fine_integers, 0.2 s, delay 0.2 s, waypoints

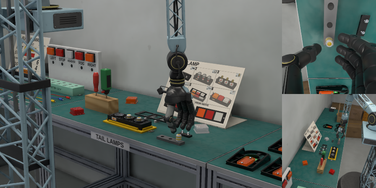R 406 -427 80, 5 0 -100, 100 -1 5, 34, tips 0 -30 176, 30 27 178, 0 27 178, -30 27 178. Camera -1049 -1587 669, 71 67 -24, 69 -73 0
40552,-42665,8015,22020,21882,533,3385,0,-2968,17601,3034,2742,17775,0,2747,17849,-3034,2704,17788

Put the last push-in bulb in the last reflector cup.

40605,-42618,5340,22010,21870,546,2742,0,-2568,17601,3034,2492,17775,0,2297,17849,-3034,2404,17788
